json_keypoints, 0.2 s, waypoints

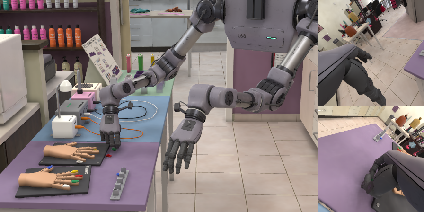R 441 -431 6, 1 1 -100, 79 61 2, 0, tips 29 42 105, 21 48 106, 5 38 84, -12 43 56, -28 40 51. L 675 18 139, 14 -4 -99, -99 -11 -14, 96, tips 15 12 123, 26 -105 124, 5 -106 125, -16 -106 122, -40 -102 103. Base. Camera 1788 748 739, -78 -55 -30, -57 82 -2
{"right": {"points": [439.8, -432.3, 125.9, 433.1, -436.9, 5.8, 448.9, -424.7, 6.1], "thumb": [28.6, 41.9, 104.6], "index": [21.0, 47.9, 105.6], "middle": [5.0, 37.6, 84.3], "ring": [-11.8, 43.0, 55.7], "little": [-27.8, 40.4, 50.9]}, "left": {"points": [658.4, 22.1, 257.5, 618.1, 11.5, 130.9, 732.4, 23.7, 146.7], "thumb": [15.0, 12.0, 123.1], "index": [25.9, -105.5, 124.4], "middle": [5.0, -106.2, 125.3], "ring": [-16.1, -106.3, 121.7], "little": [-39.7, -102.0, 103.2]}, "base": [0.0, 0.0, 0.000]}

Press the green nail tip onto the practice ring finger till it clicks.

{"right": {"points": [440.7, -432.0, 131.9, 434.2, -437.6, 11.8, 450.3, -425.2, 12.1], "thumb": [24.0, 46.3, 102.4], "index": [20.7, 42.1, 101.9], "middle": [5.0, 36.0, 92.6], "ring": [-11.6, 42.4, 55.8], "little": [-27.4, 39.8, 51.1]}, "left": {"points": [659.3, 22.3, 257.3, 618.0, 11.4, 131.1, 732.4, 23.6, 145.9], "index": [25.9, -105.4, 124.4]}, "base": [0.2, 0.1, 0.000]}
